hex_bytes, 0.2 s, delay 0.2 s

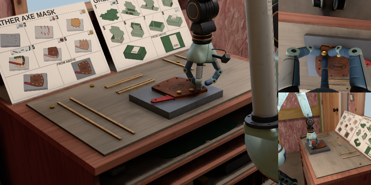R 172 580 1356, 0 100 0, -97 0 -25, 20, tips 0 -19 130, 15 9 131, -15 9 131. Base. Camera 630, -2 40 92, 100 4 0

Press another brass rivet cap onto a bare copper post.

800800800800800800CF58007EF806800800800800800800800800800
